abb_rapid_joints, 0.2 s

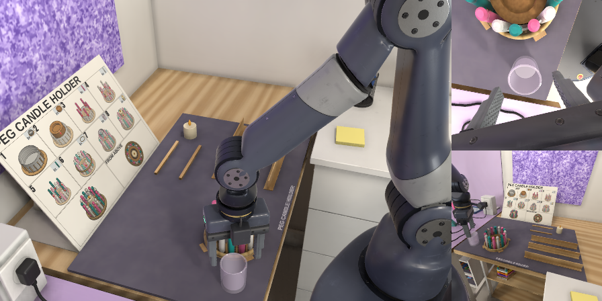R joints -41 22 114 0 44 76, 302 214 897, 0 0 -100, -56 -83 0, 75. Torso joints 480. Base. Camera -78 623 1567, 56 -57 -60, -72 -70 -1
MoveAbsJ [-41.4,22.2,113.9,0.0,43.7,75.8], vmax, fine, tool0;
g_MoveTo 75.0;
Set_torso [480.0];
Set_base [0.0,0.0,0.0];

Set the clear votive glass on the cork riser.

MoveAbsJ [-41.3,23.7,114.0,0.0,42.1,75.7], vmax, fine, tool0;
Set_base [0.2,0.0,0.0];
